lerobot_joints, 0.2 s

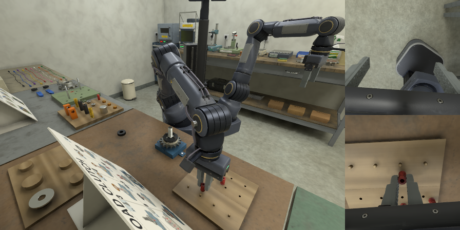R joints -12 45 -6 64 -16 74 60, 589 -167 44, 0 1 -100, -74 -68 -1, 13. L joints 2 -14 -15 92 -23 94 8, 272 420 221, 0 0 -100, 48 -88 0, 110. Torso joints 420. Base. Camera 893 -303 464, -86 13 -49, 15 99 -1
{"right_j1.pos": -12.3, "right_j2.pos": 45.0, "right_j3.pos": -5.9, "right_j4.pos": 64.4, "right_j5.pos": -16.0, "right_j6.pos": 73.9, "right_j7.pos": 60.3, "right_grip.pos": 12, "left_j1.pos": 2.1, "left_j2.pos": -14.1, "left_j3.pos": -15.2, "left_j4.pos": 92.5, "left_j5.pos": -23.0, "left_j6.pos": 94.3, "left_j7.pos": 8.4, "left_grip.pos": 100, "t1.pos": 420.3, "forward.pos": 0.0, "left.pos": 0.0, "turn_left.pos": 0.0}

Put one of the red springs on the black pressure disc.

{"right_j1.pos": -13.5, "right_j2.pos": 39.0, "right_j3.pos": -5.7, "right_j4.pos": 70.3, "right_j5.pos": -16.5, "right_j6.pos": 74.5, "right_j7.pos": 59.0, "right_grip.pos": 8, "left_j1.pos": 2.1, "left_j2.pos": -14.2, "left_j3.pos": -15.2, "left_j4.pos": 92.5, "left_j5.pos": -23.0, "left_j6.pos": 94.3, "left_j7.pos": 8.4, "left_grip.pos": 100, "t1.pos": 420.3, "forward.pos": 0.0, "left.pos": 0.0, "turn_left.pos": 0.0}
